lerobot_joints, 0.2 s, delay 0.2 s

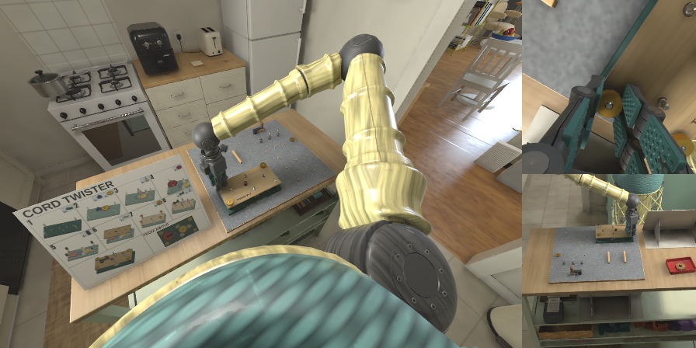R joints 110 49 57 125 -90 -68 150, 592 -186 989, 0 0 -100, -98 -20 0, 23. Torso joints 749. Base. Head -36 50. Camera 113 -46 1593, 52 -38 -76, -59 -81 0
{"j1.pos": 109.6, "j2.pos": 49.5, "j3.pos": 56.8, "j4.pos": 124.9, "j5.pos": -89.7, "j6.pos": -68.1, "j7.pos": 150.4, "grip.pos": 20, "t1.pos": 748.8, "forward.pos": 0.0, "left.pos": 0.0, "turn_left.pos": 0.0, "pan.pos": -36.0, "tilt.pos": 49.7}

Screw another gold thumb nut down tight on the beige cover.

{"j1.pos": 109.6, "j2.pos": 49.5, "j3.pos": 56.8, "j4.pos": 124.9, "j5.pos": -89.8, "j6.pos": -68.0, "j7.pos": 150.4, "grip.pos": 32, "t1.pos": 748.9, "forward.pos": 0.0, "left.pos": 0.0, "turn_left.pos": 0.0, "pan.pos": -36.0, "tilt.pos": 49.7}
